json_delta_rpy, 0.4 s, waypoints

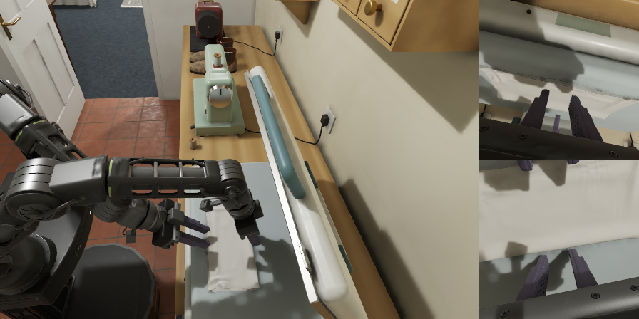R 697 -170 138, 29 2 -96, -7 100 0, 34. L 562 -161 135, 74 -1 -67, 2 100 0, 34. Camera 572 -557 831, 13 70 -71, 99 -13 5

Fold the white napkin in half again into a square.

{"right": {"position": {"x": -0.7, "y": 2.5, "z": -19.9}, "rotation": {"roll": 0.1, "pitch": -0.3, "yaw": 0.0}}, "left": {"position": {"x": 3.9, "y": -3.6, "z": -18.3}, "rotation": {"roll": -0.3, "pitch": -0.4, "yaw": 0.1}}}
